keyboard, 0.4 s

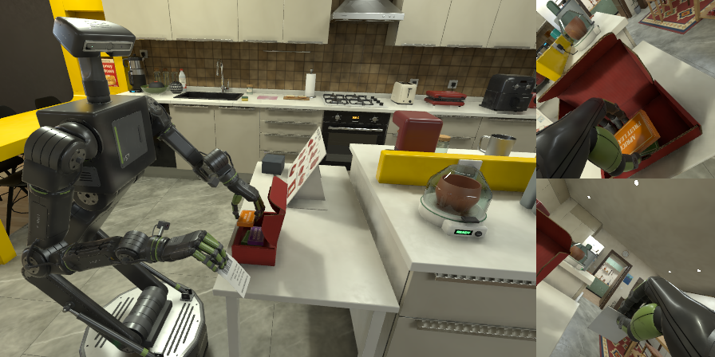R -104 491 552, 81 58 -9, 58 -81 -6, 0, tips 15 39 123, 21 51 125, 4 52 124, -12 53 122, -27 50 109. L -61 541 828, -1 100 1, -99 -1 10, 50, tips 15 -14 124, 21 -79 125, 4 -79 125, -13 -74 121, -27 -75 110. Base. Camera 1394, 1 43 90, 100 -2 0

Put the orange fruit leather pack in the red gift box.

L> d11 f2 s6 x15 index 0 -1 0 middle 0 1 -1 ring 0 1 0
